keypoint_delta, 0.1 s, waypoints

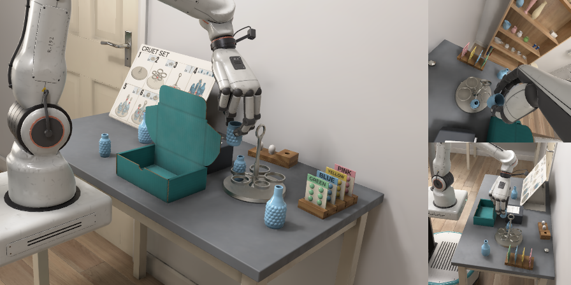R 87 402 1244, -7 99 13, 53 15 -84, 31, tips 22 41 176, 34 93 178, 9 94 178, -15 61 80, -32 59 72. Base. Camera 1388, 3 35 94, 100 -8 0

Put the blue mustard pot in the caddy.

R526555475507504485492499508t501512497i499494498m499494498r500500500l501500501 B500500500
